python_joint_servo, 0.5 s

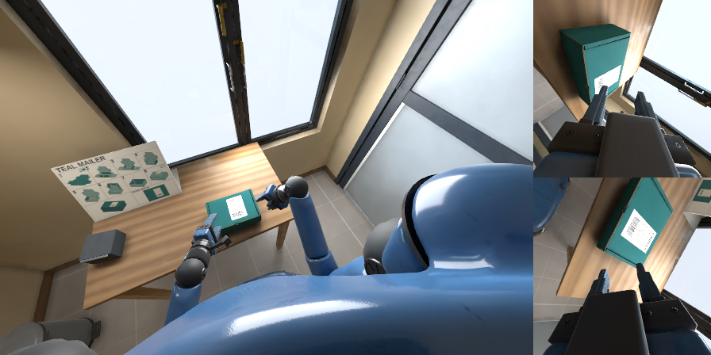R joints -2 -9 129 22 -98 -129, 429 -120 183, 34 38 -86, 57 64 51, 50. L joints -21 -33 132 -1 -41 105, 402 93 185, 80 -30 -53, 56 4 83, 50. Torso joints 687. Base. Camera 99 -23 862, 54 -17 -82, -30 -95 0
right.servo_j([-0.042, -0.153, 2.254, 0.376, -1.704, -2.246])
right.gripper.move(0.050)
left.servo_j([-0.371, -0.570, 2.310, -0.017, -0.722, 1.825])
left.gripper.move(0.050)
torso.move(0.687)
base.move(0.000, 0.000, 0.000)

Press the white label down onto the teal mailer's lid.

right.servo_j([-0.014, -0.150, 2.268, 0.385, -1.731, -2.263])
left.servo_j([-0.347, -0.566, 2.330, 0.011, -0.743, 1.789])
